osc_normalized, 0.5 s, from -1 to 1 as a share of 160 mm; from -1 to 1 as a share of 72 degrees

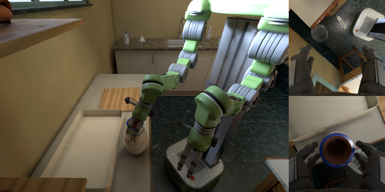R 577 2 193, 20 -24 -95, -75 -66 1, 97, tips 19 -56 147, 18 57 146, -18 57 147, -18 -57 147. L 464 270 216, 0 -1 -100, -94 -33 0, 126, tips 18 74 147, 18 -74 147, -18 -74 147, -18 74 147. Base. Camera 773 451 701, -39 -73 -57, -88 48 -1

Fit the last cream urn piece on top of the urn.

[-0.374, -0.280, 0.355, 0.000, 0.000, 0.000, -0.54, 0.000, 0.000, 0.000, 0.000, 0.000, 0.000, 0.000, 0.000, 0.000, 0.000, 0.000, 0.000, 0.000, 0.002, 0.000, 0.000, 0.000, 0.000, -1.00, 0.000, 0.000, 0.000, 0.000, 0.000, 0.000, 0.000, 0.000, 0.000, 0.000, 0.000, 0.000, 0.000, 0.000, 0.000]
